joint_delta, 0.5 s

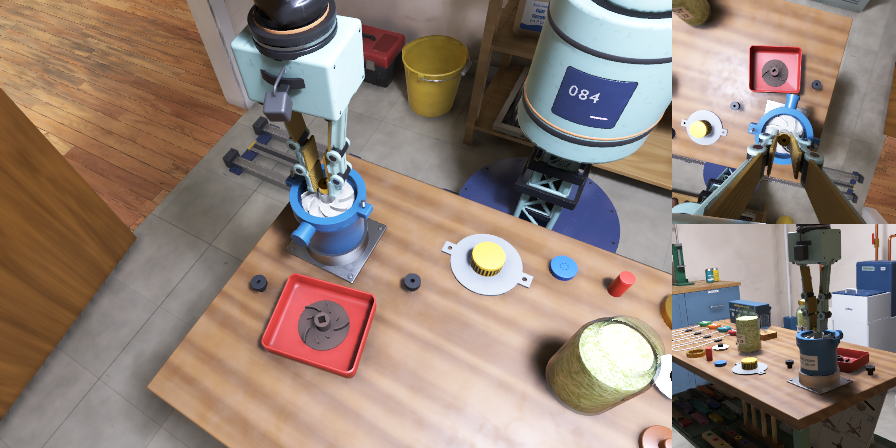R joints 26 34 117 0 30 148, 631 -297 976, 0 0 -100, 11 -99 0, 22. Torso joints 157. Camera 955 -18 1481, -43 -36 -83, -51 85 -11

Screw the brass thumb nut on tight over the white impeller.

R499500499501501694515
